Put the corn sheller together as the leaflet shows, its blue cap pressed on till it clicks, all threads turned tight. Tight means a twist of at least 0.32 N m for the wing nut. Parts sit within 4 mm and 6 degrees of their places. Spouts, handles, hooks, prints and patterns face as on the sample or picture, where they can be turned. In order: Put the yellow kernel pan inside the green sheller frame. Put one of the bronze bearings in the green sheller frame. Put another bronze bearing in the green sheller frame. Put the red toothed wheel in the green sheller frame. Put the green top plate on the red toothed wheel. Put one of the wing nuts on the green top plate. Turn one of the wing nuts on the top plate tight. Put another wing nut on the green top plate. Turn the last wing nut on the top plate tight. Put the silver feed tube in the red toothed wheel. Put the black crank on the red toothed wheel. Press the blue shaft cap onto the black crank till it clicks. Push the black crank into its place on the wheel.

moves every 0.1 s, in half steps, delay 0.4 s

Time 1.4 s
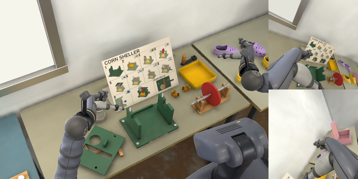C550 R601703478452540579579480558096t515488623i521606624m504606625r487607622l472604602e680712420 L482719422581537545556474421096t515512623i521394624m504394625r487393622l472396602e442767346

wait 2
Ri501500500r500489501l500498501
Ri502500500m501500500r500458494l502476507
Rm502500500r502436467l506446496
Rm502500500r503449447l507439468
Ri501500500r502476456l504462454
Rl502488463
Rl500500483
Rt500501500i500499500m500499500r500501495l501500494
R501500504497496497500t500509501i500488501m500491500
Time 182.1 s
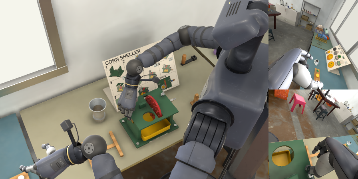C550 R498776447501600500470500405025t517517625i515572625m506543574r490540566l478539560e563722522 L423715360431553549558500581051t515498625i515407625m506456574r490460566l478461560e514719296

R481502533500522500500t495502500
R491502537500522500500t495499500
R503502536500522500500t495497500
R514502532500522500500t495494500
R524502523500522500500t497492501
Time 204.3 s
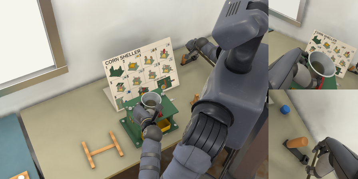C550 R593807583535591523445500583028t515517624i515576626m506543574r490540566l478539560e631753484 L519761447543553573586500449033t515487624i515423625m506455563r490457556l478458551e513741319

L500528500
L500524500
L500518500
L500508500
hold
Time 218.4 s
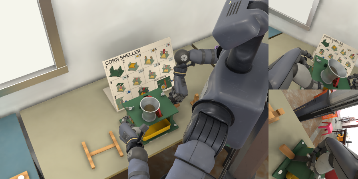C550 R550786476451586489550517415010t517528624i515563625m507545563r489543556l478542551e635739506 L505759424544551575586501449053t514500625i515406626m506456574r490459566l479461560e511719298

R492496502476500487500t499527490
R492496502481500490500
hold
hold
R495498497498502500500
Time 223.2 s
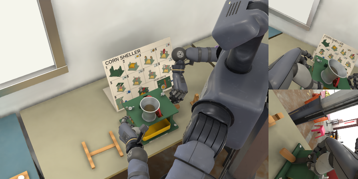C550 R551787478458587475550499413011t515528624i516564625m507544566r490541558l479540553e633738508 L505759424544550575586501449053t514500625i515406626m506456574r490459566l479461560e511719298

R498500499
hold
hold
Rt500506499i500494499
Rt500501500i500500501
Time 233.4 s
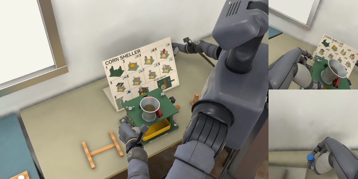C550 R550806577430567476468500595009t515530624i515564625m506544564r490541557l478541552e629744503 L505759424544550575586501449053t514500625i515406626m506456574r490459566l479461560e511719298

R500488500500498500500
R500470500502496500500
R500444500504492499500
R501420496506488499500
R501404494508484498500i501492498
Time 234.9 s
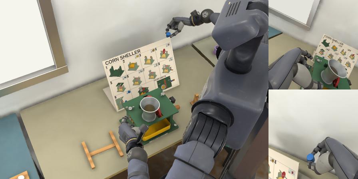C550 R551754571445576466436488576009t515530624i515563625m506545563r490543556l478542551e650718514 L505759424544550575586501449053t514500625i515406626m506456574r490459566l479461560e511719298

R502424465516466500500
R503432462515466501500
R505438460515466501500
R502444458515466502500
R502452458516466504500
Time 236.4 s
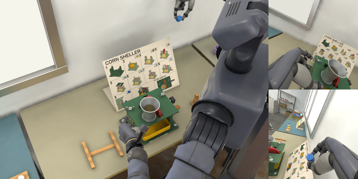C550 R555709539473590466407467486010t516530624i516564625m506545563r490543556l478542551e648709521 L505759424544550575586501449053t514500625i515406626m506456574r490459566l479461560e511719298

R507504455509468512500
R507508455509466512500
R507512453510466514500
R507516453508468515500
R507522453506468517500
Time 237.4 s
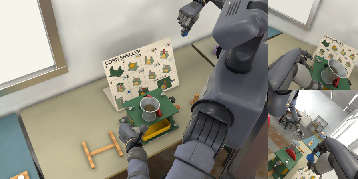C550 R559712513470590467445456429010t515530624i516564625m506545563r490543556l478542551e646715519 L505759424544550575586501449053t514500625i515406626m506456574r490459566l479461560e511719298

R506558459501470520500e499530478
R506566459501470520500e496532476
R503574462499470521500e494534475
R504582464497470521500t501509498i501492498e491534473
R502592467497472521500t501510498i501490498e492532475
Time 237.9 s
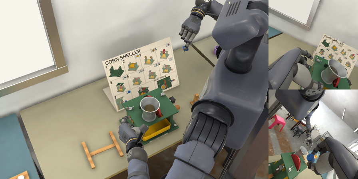C550 R561724501465585461477452415010t515530624i516564625m506545563r490543556l478542551e646722514 L505759424544550575586501449053t514500625i515406626m506456574r490459566l479461560e511719298

R499600469497474521500t501512497i501489497e496514491
R498602476497476521500t501513497i502486496e490512494
R499604480497480519500t501515496i502485495m500500499e484512500 L500500500
R496604483496482517500t502516495i503483494e478514503
R495604487498484515500e468526497
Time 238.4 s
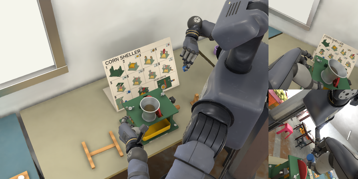C550 R562746490461576448512449415009t516530624i515564625m506545563r490543556l478542551e644731507 L505760424544550575586501449053t514500625i515406626m506456574r490459566l479461560e511719298

R496598491497486513500l500500499
R496586493498488511500t501516495
R497562495499492506500e474516502
R497538497499496504500e485498516
R500516500e493494512
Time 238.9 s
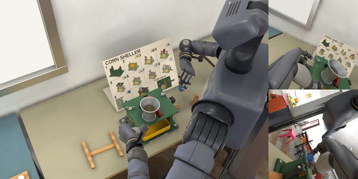C550 R561775485459567438535449422008t516531624i515563625m506545562r490543556l478542551e639736506 L505760424543550575586501449053t514500625i515406626m506456574r490459566l479461560e511719298

R500504502t500511497i502489497
Rt500507498i501493498
Rm500500501l500500501
Rt500507498
R496498499500498500500
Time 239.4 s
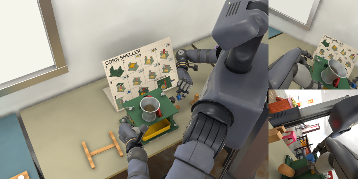C550 R560787484460564435542450425008t516531624i515563625m506545562r490543556l478542550e633740507 L505759424544550575586501449053t514500625i515406626m506456574r490459566l479461560e511719298

R491496498
R489496497
R488496495499498502500
R488498495
R488500495
R488500495
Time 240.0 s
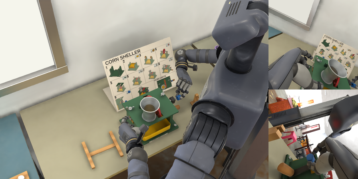C550 R559787483460564434543450425009t516530624i515564625m506545563r489543556l478542551e632740507 L505760424544550575586501449053t514500625i515406626m506456574r490459566l479461560e511719298

R488500493
R488500493
R488498495
R493498496
hold
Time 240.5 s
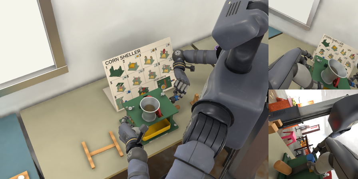C550 R556786482460563434544450426009t516530624i515564625m506545563r489543556l478542551e629742506 L505760424544550575586501449053t514500625i515406626m506456574r490459566l479461560e511719298

R498500499t499509498i501491498l501500500
Rt499511497i501490497
Rt499509498i501491498
Rt500503499i501497499l499500500
Rt500499500i500501500
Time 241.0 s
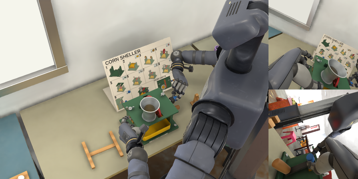C550 R554786481460563434544450426009t516530624i515564625m506545563r489543556l478542551e628743506 L505759424544550575586501449053t514500625i515406626m506456574r490459566l479461560e511719298

Rt500497500i500502500
Rt500496500i500503500l501500500
Rt500496500i500504500l501500500
Rt500495500i500505500m500499505r500498503l501500501
Rt499496500i500504500m500498507r500499503l501497503
Ri500503500m500498507r500498507l501498506
Rm500500506r500500504l501499503
R502500500r500500504l501500502
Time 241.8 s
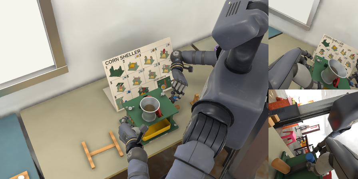C550 R553786481460563434544450426015t516526624i515567625m506545563r489543556l477542551e628743506 L505760424544550575586501449053t514500625i515406626m506456574r490459566l479461560e511719298

R507500504m500501503r500500502l500500502
R515500509t499504500i499497500r500499504l501499504
R521500511i500496500
R523502511t500504500i500496500
R518504506t500504500i500495500
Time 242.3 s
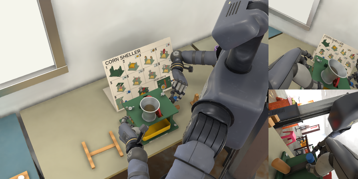C550 R554786481460563434544450426021t516522624i515572625m506543573r490541563l478540556e628743506 L505760424544550575586501449053t514500625i515406626m506456574r490459566l479461560e511719298

R513504503t500504500i500496500
Ri500495500
R502502500t500504500i500495500
Ri500495500
Rt500504500i500495500
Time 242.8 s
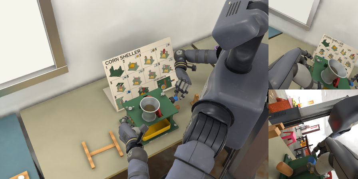C550 R558786483460563434544450426014t515527624i515568625m507544574r490540566l479539560e631741506 L505759424544550575586501449053t514500625i515406626m506456574r490459566l479461560e511719298

Rt500504500i501495500
Rt500504500i501496500
Rt500504500
Rt500503499i500495499r500500499
R495500497t501514495i502484494m500500498r500500497l500501498
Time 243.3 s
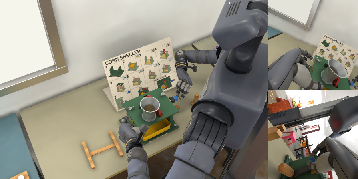C550 R559787483460563434544450426005t515532624i515560626m507544574r490540566l479539560e632741506 L505760424544550575586501449053t514500625i515406626m506456574r490459566l479461560e511719298

R490500494t500503499i500496499m499500500r500500499l500501500
R486500493t501511496i502491496m500500498r500500498l500500498
R484498492t500503499i500498499m500500497r500500497l501500497
R478500487t500509497i502491496l501500497
R471500482t500516494i503484493m500500497r500500497l501501497
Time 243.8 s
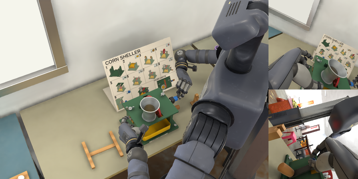C550 R559787483460563434544450426000t515539623i517552624m507544574r490540566l479539559e631741506 L505759424544550575586501449053t514500625i515406626m506456574r490459566l479461560e511719298

R466500479t500517493i503483492m500500497r500500497l500500498
R462500478t499518493m500500497l500500498 L493502496502500500500
R462500480t499517493i503485493m500500497r500501497l500500498 L490504494
Rt499516494i503487494m500500497l500501498
Rt498514494i502488494m500500497r500501498l500501498
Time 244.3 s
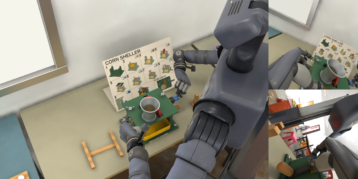C550 R557787482461564433544449426000t518541623i517550623m506544570r490540561l479540555e629742506 L506759425543551574586501449053t514500625i515406626m506456574r490459566l479461560e511719298

Rt498513495i502489495m500500497r500501498
Rt498512496i502491496m500501498l500501499
R470500485t498514494i502489495m500501498r500501499l500501499
R477502489t498516494i502487494r500501499
R488502495 L489502497
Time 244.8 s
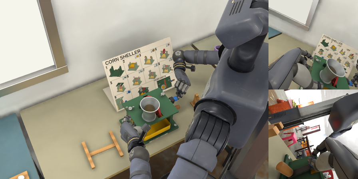C550 R557787482462564433544449426000t519540623i517549623m506544565r490541558l478541552e629742506 L506759425543550575586502449053t514500625i515406626m506456574r490459566l479461560e512719298

R496500499t498517493i502486493
R503500503t498516494i502486494
R510502506t498514494i501487494
R510500506t498506497i497494497m500499503r500500502l500499501
R507500502t498491501i497506500m500499506r500499503l501498505 L502500501
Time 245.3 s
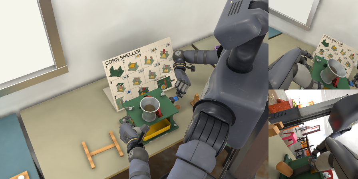C550 R557787482461564433544450426000t519541623i517550623m506545563r490542556l478542551e630742506 L505759424543550575586501449053t514500625i515406626m506456574r490459566l479461560e512719298

Rt498481501i498519501m500499509r500498508
Rt498482502i498520502m500500505r500499505l501499507
Rt499487501i498515501
Rm500500502r500500502l500499502
R500500500l500500501
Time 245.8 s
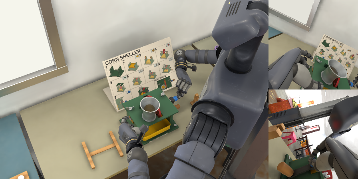C550 R559787483460563434544450426000t517540623i517552624m506544565r490542558l478541553e631741506 L505759424543550575586501449053t514500625i515406626m506456574r490459566l479461560e512719298

Rr500500502
Rm500500502r500500502 L500500498
L500500498
hold
hold
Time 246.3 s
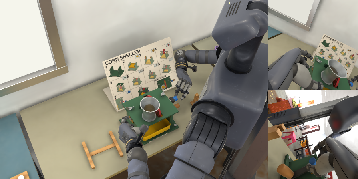C550 R559787483460563434544450426021t515522624i515572625m507544572r490541564l478539559e632741506 L505760424543550575586501449053t514500625i515406626m506456574r490459566l479461560e512719298

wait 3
R490500494
R481500490
R479500489
R481500488
R488500493
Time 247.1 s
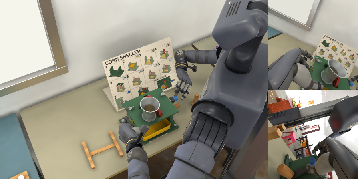C550 R559787483460563434544450426022t515521624i515572625m507543574r490541566l479539560e631741506 L505760424543550575586501449053t514500625i515406626m506456574r490459566l479461560e512719298

hold
hold
Rt500505500i500496500
Rt500512500i500489500
Ri500489500
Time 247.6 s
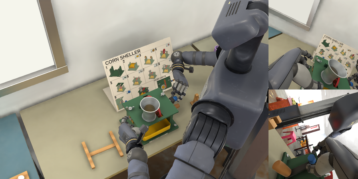C550 R554787480460563434544450426022t515521624i515572625m507543574r490541566l479539560e628743505 L505760424543550575586501449053t514500625i515406626m506456574r490459566l479461560e512719298

Rt500503499i500497499
Rt501506498i501495498m500500499r500500498l500500499
Rt501512496i502490496m500500497r500500497l501500497
Rt501514496i502488496
Ri502488497m500500497r500500497
Rm500500497r500500497l501500498
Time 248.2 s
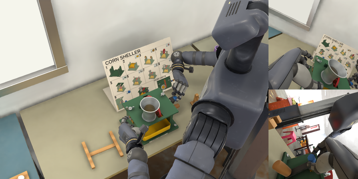C550 R554787480460563434544450426011t515529625i515565626m507544574r490541566l479539560e628743505 L505760424543550575586501449053t514500625i515406626m506456574r490459566l479461560e512719298

Rm500500497l500500498
Rm500500497r500500497l500500498
R500498502498500499500m500500497l500500498
R502500501493500496500m500500497r500500497l500501498
R502500501490500494500
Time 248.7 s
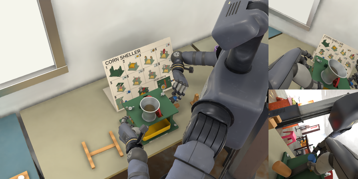C550 R554787480460563434544450426009t515530624i516564625m507544569r490540561l479539556e628743505 L505760424543550575586501449053t514500625i515406626m506456574r490459566l479461560e512719298

R503500503490500494500t502513496m500500497r499501498l500501498
R503500503493500496500
R502500501493500496500
R502498501m500501499r500501499l500501499
hold
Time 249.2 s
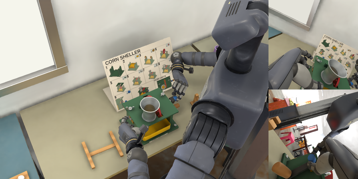C550 R554787481462561430542444428009t514530624i516564625m507544565r491540558l479540553e626744505 L505760424543550575586501449053t514500625i515406626m506456574r490459566l479461560e512719298

hold
Rr500502499
Rt502510497i501490497
R502500501496498499500t502506499i500495499e497494511
R500500502493500498500t502505499i500496499m500500501r500500501e494492516
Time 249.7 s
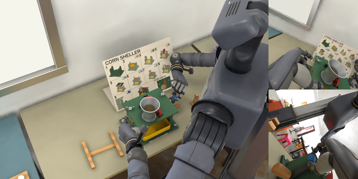C550 R555787481463559428541440431009t515530624i516564625m507545563r490542556l478541551e626744505 L505760424543550575586501449053t514500625i515406626m506456574r490459566l479461560e512719298

R500500500493500496500t502506499l500500501e493494512
R500500500492500494500t501505499m500500502
R500500500493500496500r500499501
R500500500493500496500t502505499l501499501
R500500500495500497500
